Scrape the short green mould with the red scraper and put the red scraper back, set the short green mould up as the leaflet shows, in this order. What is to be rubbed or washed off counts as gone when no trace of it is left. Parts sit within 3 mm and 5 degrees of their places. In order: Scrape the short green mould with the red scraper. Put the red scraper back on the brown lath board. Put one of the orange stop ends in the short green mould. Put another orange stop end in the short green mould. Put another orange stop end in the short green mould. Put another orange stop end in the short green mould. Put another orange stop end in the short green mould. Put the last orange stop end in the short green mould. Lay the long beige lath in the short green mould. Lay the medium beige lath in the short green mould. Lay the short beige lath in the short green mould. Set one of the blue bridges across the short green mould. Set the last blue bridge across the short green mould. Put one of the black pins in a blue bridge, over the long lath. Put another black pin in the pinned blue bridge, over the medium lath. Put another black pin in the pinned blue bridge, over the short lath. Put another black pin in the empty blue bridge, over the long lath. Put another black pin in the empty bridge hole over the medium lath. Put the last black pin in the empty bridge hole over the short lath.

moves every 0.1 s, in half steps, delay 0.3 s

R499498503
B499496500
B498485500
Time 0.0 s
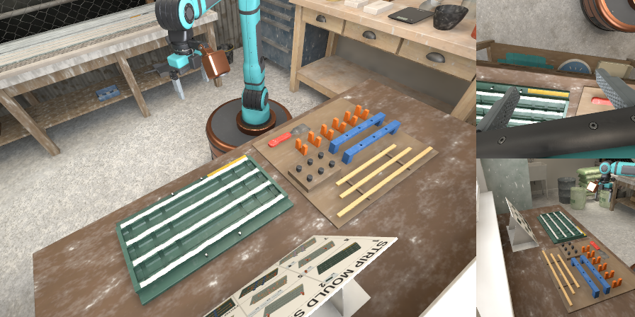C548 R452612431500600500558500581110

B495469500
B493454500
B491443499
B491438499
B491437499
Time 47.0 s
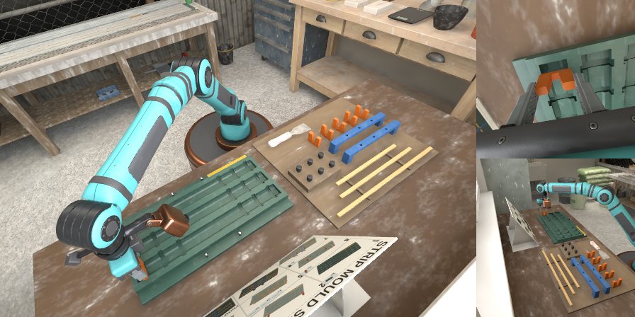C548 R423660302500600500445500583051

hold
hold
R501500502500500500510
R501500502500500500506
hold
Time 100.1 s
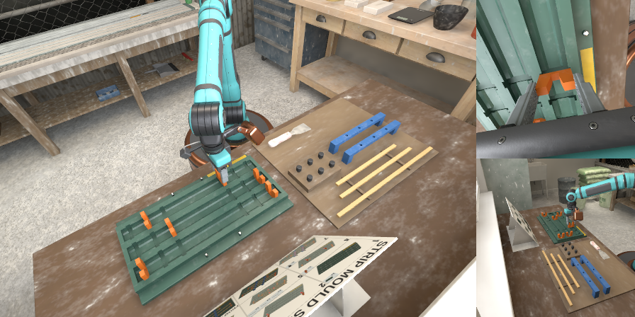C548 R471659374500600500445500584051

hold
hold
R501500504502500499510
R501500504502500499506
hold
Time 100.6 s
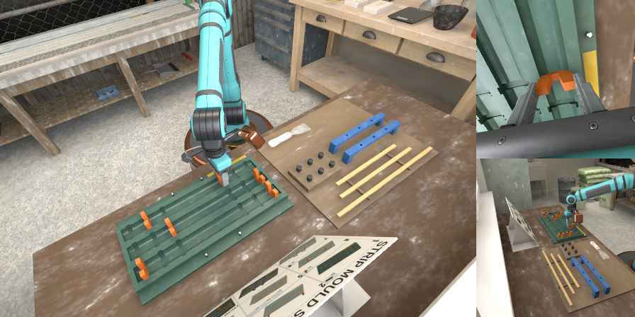C548 R471663374500600499445500584051

hold
R499488503
R499472503
R513454501
R536440499
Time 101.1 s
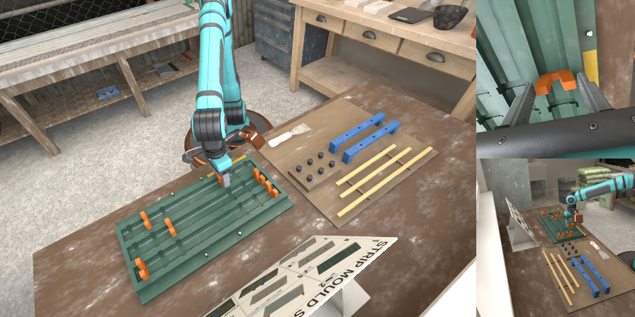C548 R471664374500600500445500584061

R570442491
R604456486
R629476483
R642490482
R646498483
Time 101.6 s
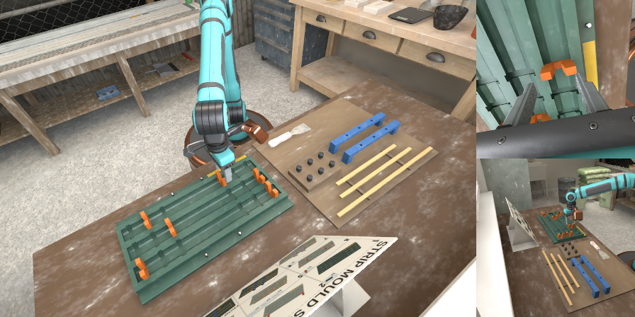C548 R477655373500600500445500584057

R647500480
R647502480
R649502479
R650502481
R650504481
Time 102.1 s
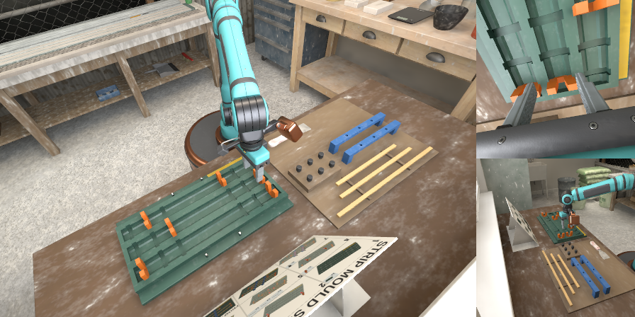C548 R501654370499600501445499584057

R648502482
R647504480
R647502480
R645502481
R633502483
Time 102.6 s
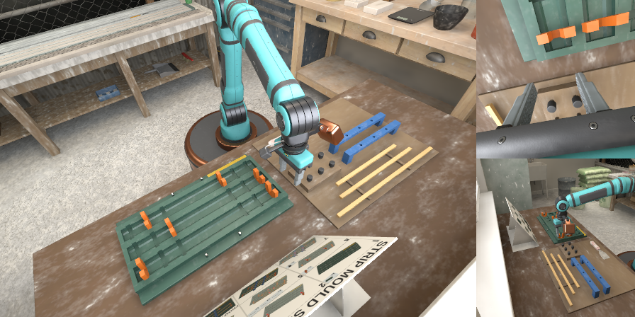C548 R532655366499600501445499584057

R615502486
R584502490
R550498495
R523498499
hold
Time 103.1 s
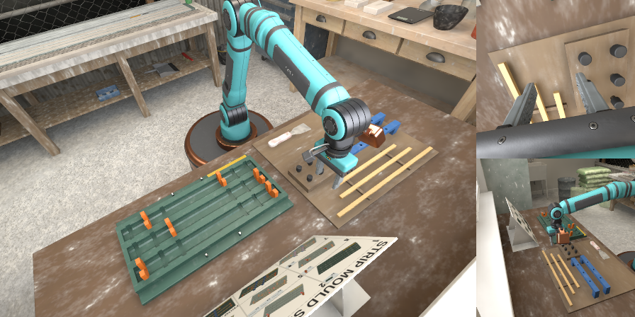C548 R556656362499600501445499584057

hold
hold
R527500509500500500471
R557504514
R594510520
R618514526
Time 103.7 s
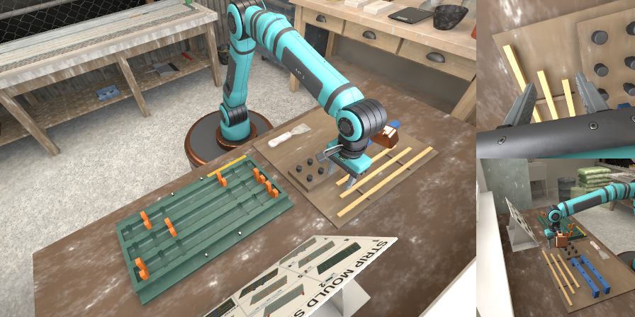C548 R563656361500600500445500584057

R632516529
R638518533
R639516530
R635518530
R618514526
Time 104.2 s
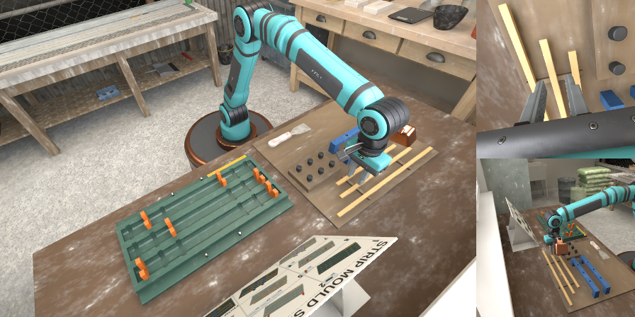C548 R581658365499600501445499584028

R595512522499500498500
R562504516
hold
R513498506
hold
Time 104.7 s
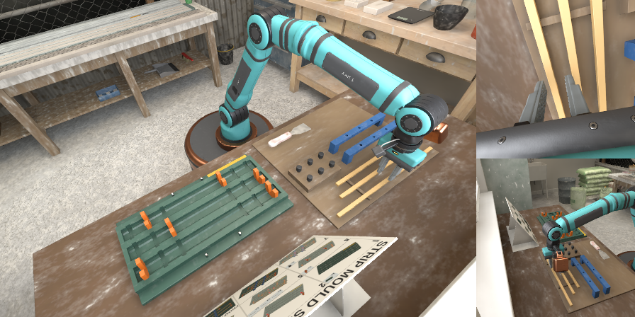C548 R603662369499600500445499584028

hold
hold
R499512503
R497528503
R497540503
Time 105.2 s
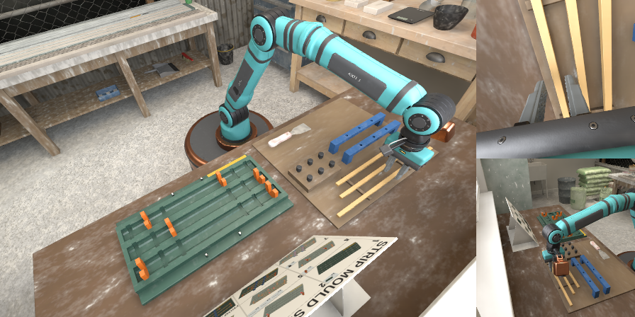C548 R607662370500600500445500584028

R499540503
R499528503
hold
hold
hold
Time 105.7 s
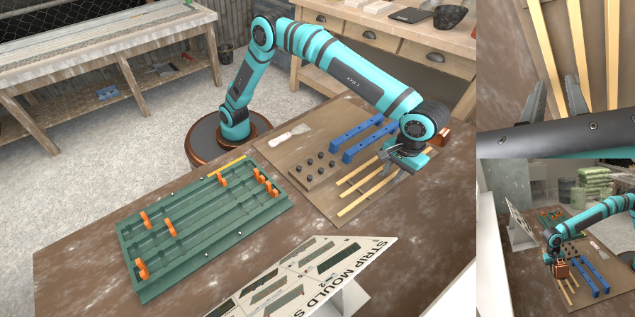C548 R607669371500600500445500584028

hold
R501498502498500501472
hold
hold
hold
R499498503
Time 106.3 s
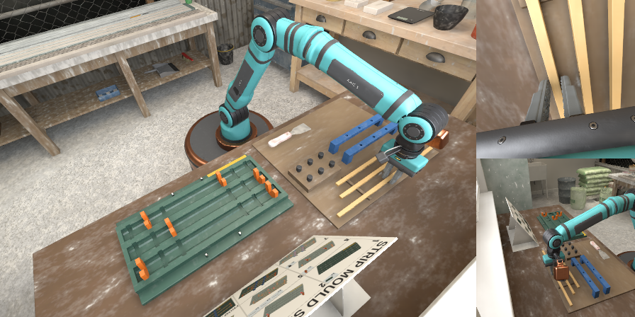C548 R607670370500600500445500584011

R499498503500500500500
R499488503
R499470503
R485450500
R458434491
R422434482
R387448472
R363466464
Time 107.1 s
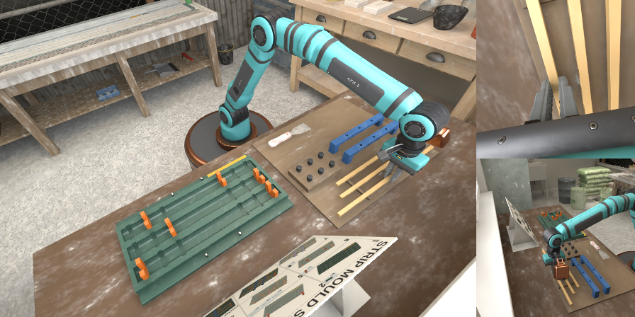C548 R606666370500600500445500584011

R351478461
R346484460
R346488460
R346488460
R346490460
